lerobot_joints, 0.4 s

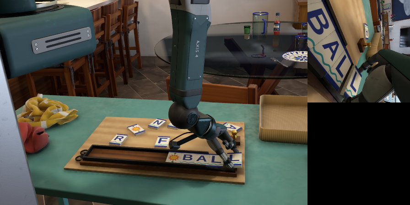R joints 18 91 96 -57 -50, 514 -166 46, 19 -55 -81, 94 33 0, 45, tips 15 6 124, 15 87 125, 7 44 67. Torso joints 943. Base. Camera -256 -573 590, 68 62 -39, 65 -76 -7
{"j1.pos": 18.2, "j2.pos": 91.3, "j3.pos": 96.4, "j4.pos": -57.0, "j5.pos": -49.9, "grip.pos": 47, "thumb_x.pos": 15.1, "thumb_y.pos": 5.8, "thumb_z.pos": 124.3, "index_x.pos": 15.4, "index_y.pos": 87.4, "index_z.pos": 125.3, "middle_x.pos": 6.5, "middle_y.pos": 43.8, "middle_z.pos": 67.1, "t1.pos": 942.9, "forward.pos": 0.0, "left.pos": 0.0, "turn_left.pos": 0.0}

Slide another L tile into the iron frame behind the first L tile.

{"j1.pos": 16.2, "j2.pos": 92.0, "j3.pos": 98.1, "j4.pos": -58.3, "j5.pos": -47.3, "grip.pos": 31, "thumb_x.pos": 14.1, "thumb_y.pos": 11.8, "thumb_z.pos": 124.3, "index_x.pos": 15.9, "index_y.pos": 81.8, "index_z.pos": 125.3, "middle_x.pos": 6.5, "middle_y.pos": 43.8, "middle_z.pos": 65.1, "t1.pos": 942.9, "forward.pos": 0.1, "left.pos": 0.0, "turn_left.pos": 0.0}
